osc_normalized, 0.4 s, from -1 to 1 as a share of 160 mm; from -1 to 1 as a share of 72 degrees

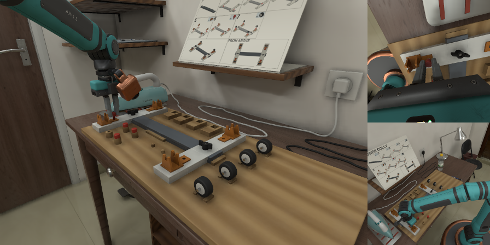R 327 458 827, 0 -1 -100, 93 37 0, 16. Camera 315 -322 1084, 32 87 -38, 94 -35 -2

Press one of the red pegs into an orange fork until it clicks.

[-0.003, 0.000, -0.017, 0.000, 0.000, 0.000, 1.00]
